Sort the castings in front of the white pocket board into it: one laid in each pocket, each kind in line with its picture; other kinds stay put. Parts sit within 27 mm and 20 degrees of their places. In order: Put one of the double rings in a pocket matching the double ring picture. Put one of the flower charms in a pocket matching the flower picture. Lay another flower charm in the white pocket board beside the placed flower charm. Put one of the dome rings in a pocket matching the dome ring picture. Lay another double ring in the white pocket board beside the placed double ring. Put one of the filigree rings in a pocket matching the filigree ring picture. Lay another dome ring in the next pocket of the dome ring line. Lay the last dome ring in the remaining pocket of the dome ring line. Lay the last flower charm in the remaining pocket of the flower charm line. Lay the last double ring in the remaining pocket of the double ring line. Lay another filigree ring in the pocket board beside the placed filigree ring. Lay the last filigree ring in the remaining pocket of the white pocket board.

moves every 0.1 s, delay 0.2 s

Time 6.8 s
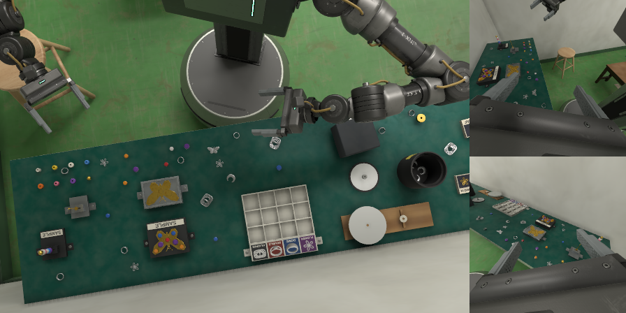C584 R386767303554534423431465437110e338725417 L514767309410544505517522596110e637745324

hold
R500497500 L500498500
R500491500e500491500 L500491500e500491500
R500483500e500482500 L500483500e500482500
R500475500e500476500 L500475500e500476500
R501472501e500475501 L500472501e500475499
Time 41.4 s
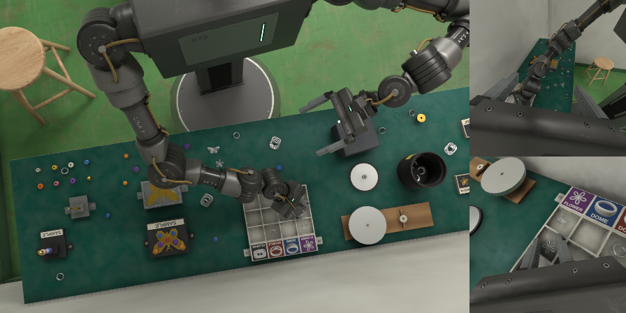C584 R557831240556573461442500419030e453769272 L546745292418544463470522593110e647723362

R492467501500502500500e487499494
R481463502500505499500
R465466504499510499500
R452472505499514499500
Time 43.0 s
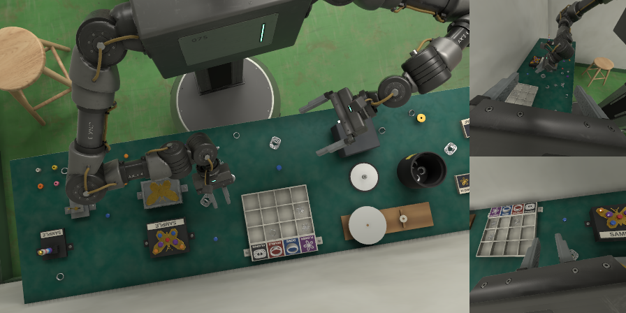C584 R488805246522568430405501470030e404756261 L546745292418544463470522593110e647723362

R437503502500515500500e464482507
R437503501500514500500e463479508
R438504500501514501500e461481512
R438505500502514501500e460482516
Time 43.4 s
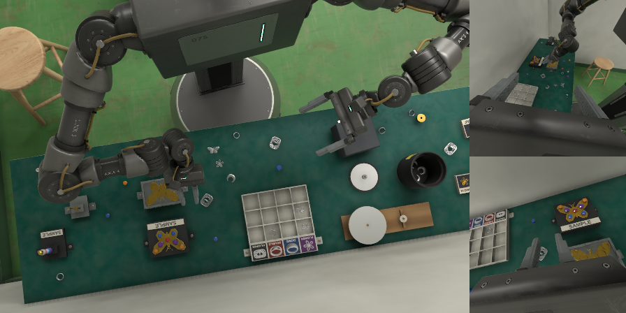C584 R463806247508568427401501489030e390748262 L546745292418544463470522593110e647723362

R439505500502514500500
R439506500502514500500
R439507500502514500500
R439507500502514500500
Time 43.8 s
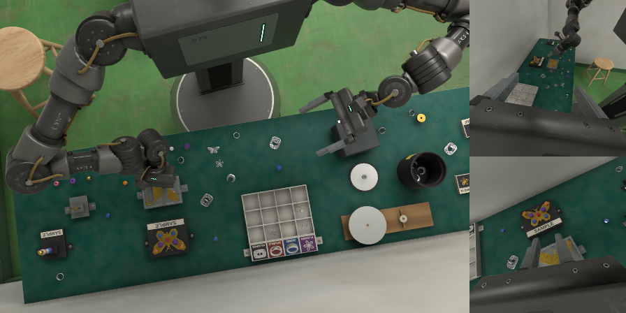C584 R438807247494569428400501509030e374740268 L546745292418544463470522593110e647723362

R439507501502514500500e470477521
R440508503502514500500
R439508504502515500500
R440508507501516500500
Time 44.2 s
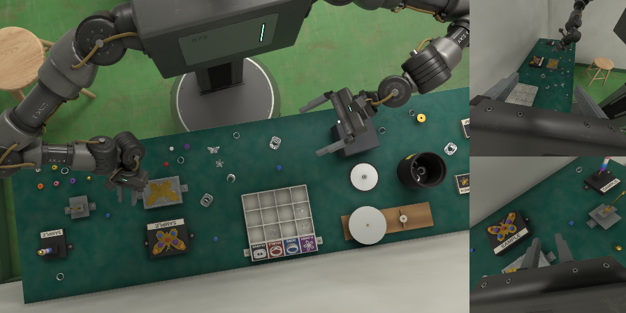C584 R413810247481571433404500528030e360731277 L546745292418544463470522593110e647723362

R441508511501516500500e482482519
R442508518500517500500e488482514
R445507525499518501500e489486513
R450506534498518502500e490493515
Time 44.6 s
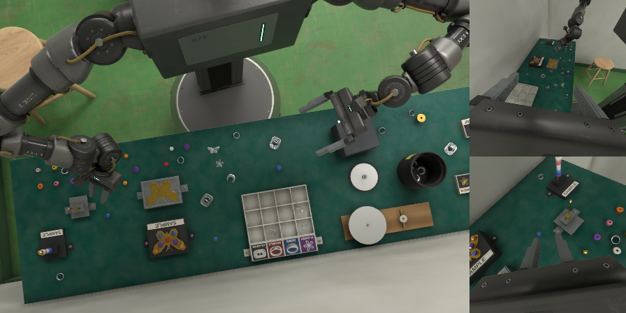C584 R389813251467573440413500548030e351723286 L546745292418544463470522593110e647723362

R457505542497518502500e491498516
R464505549497517503500e492504516
R471506554497516505500e495511515
R477508554496515505500e500517508
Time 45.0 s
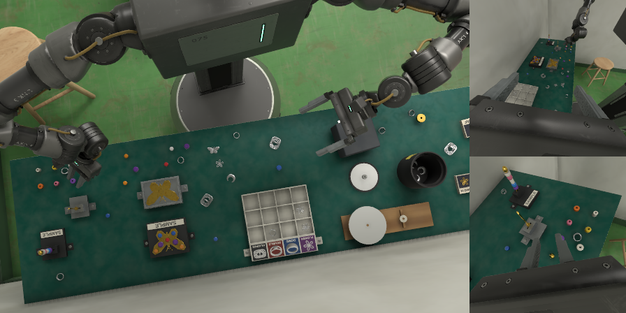C584 R370816265451570448428501569030e347720291 L546745292418544463470522593110e647723362

R484510550496513505500e503521504
R488510541497511504500e504521504
R492509531498508504500e504519504
R495506519499505502500
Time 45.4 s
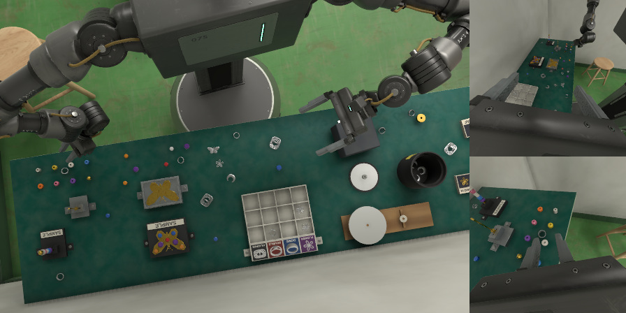C584 R362819286437564456443500582030e347726295 L546745292418544463470522593110e647723362

hold
R500501502
hold
hold
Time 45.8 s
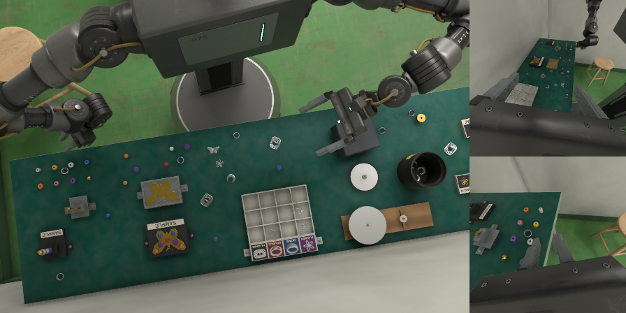C584 R360821293433562459448500585030e348731296 L546745292418544463470522593110e647723362

R498502493500500500508
R496504485
R494508475
R492512468
R492515466
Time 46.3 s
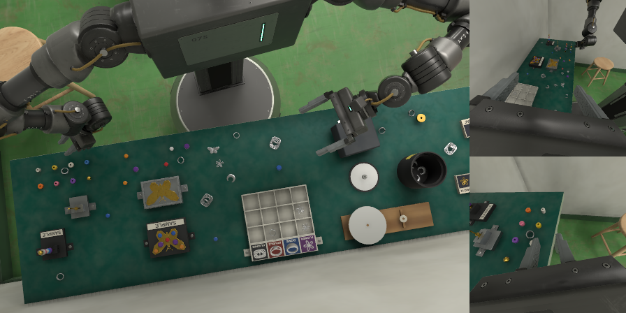C584 R359822289433561459448500585038e348730296 L546745292418544463470522593110e647723362

R492516467
R494515475
R496513483
R498510490
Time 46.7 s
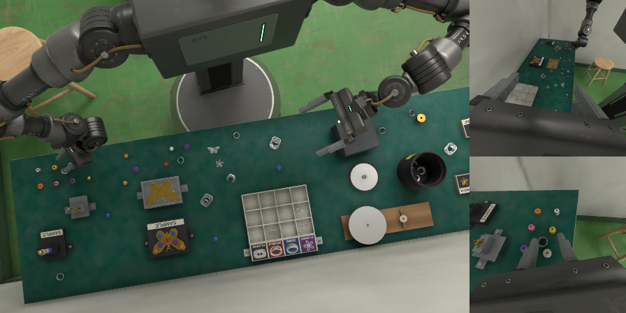C584 R356828276432561459448500585038e347731297 L546745292418544463470522593110e647723362

R500508493
R500505497
hold
hold
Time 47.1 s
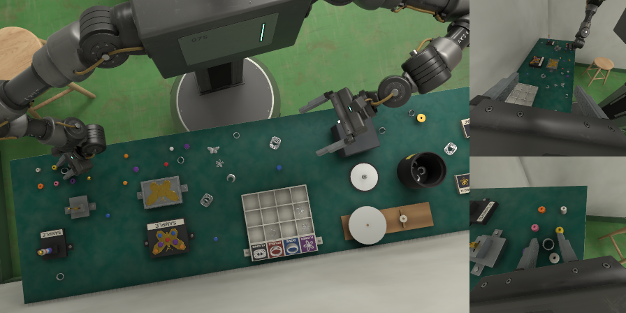C584 R355833272433561459448500585038e348734298 L546745292418544463470522593110e647723362

hold
R500500500500500500478
hold
hold
hold
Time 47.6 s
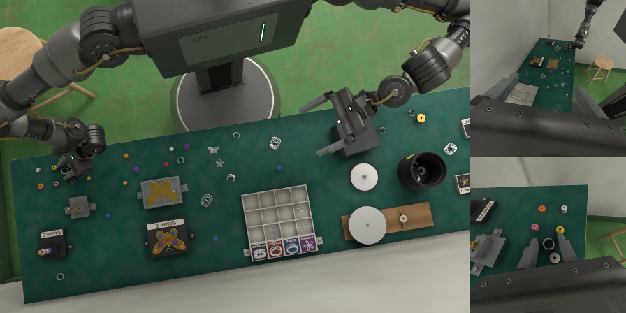C584 R355833272433562459448500585036e348735298 L546745292418544463470522593110e647723362

hold
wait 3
R500491500500499500500
R502482499
R509472494500498500500
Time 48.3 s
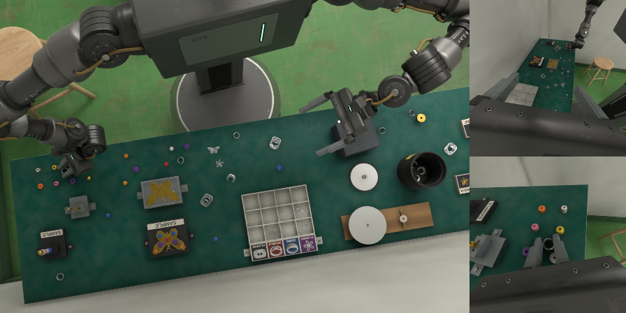C584 R355833272433562459448500585022e348735298 L546745292418544463470522593110e647723362

R518468489500496501500
R530469480500494500500
R540476474500494500500
R547484470500493500500
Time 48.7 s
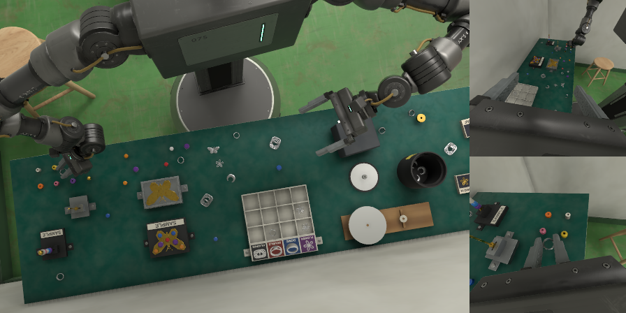C584 R358823269434562457445500583022e346729299 L546745292418544463470522593110e647723362

R549491468500492501500
R551495466499491500500e521522476
R551498467499491500500
R551498467500490500500
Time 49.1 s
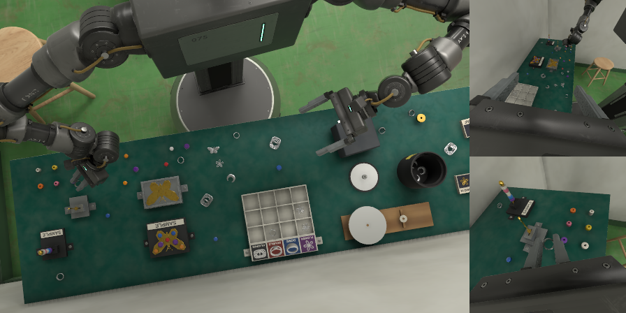C584 R376816258439562451437499578022e350734295 L546745292418544463470522593110e647723362

R551499468500490500500
R551500469500489500500
R551500470500489500500
R553499472500489500500
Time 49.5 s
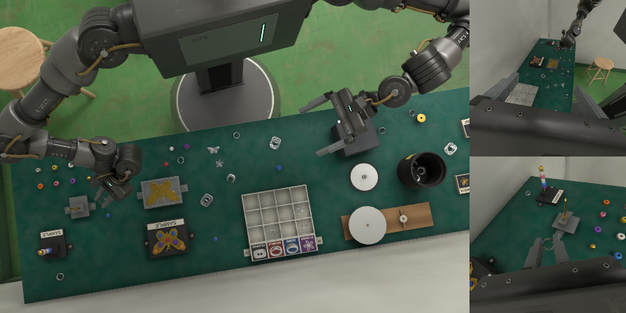C584 R397815245446562443427500569022e359743286 L546745292418544463470522593110e647723362

R553499474500489499500
R555499476499488499500
R555500478500488500500e534511479
R556499480500488500500
